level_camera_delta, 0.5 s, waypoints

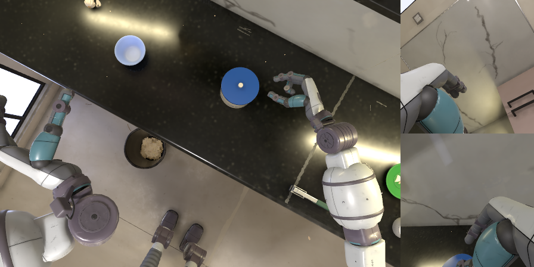R 250 904 211, -78 56 28, 37 4 93, 19, tips 21 30 153, 23 86 155, 9 55 92. L -316 496 92, -4 6 100, 99 -10 4, 119, tips 21 13 152, 30 -130 154, 6 -130 154. Camera 1158, 0 100 6, 100 0 0

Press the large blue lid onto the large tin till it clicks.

done
